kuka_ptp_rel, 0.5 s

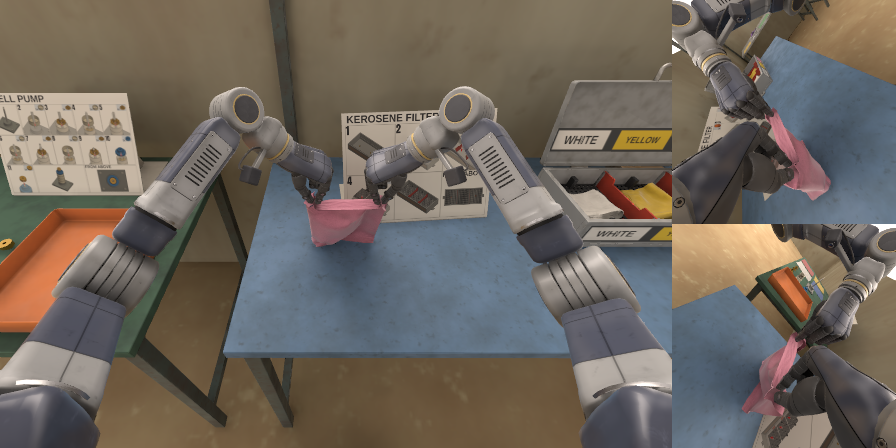R joints 23 72 -48 61 81 -88 -65, 607 -97 196, 21 0 -98, -1 100 0, 0, tips 14 39 125, 16 52 126, 7 45 63, -10 43 56, -22 42 51. L joints 17 74 -51 60 80 -84 -60, 608 44 196, 20 0 -98, 0 100 0, 0, tips 14 -38 125, 16 -53 126, 6 -45 63, -10 -43 56, -22 -41 51. Torso joints 552. Base. Head 0 45. Camera 116 -1 616, 70 0 -71, 0 -100 0

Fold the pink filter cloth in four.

R: PTP_REL {A1 7.35, A2 -6.90, A3 -2.64, A4 11.53, A5 -0.85, A6 -0.03, A7 1.88}
R: GRIP(0.2)
L: PTP_REL {A1 2.21, A2 -5.14, A3 -3.89, A4 9.66, A5 -1.48, A6 2.14, A7 6.37}
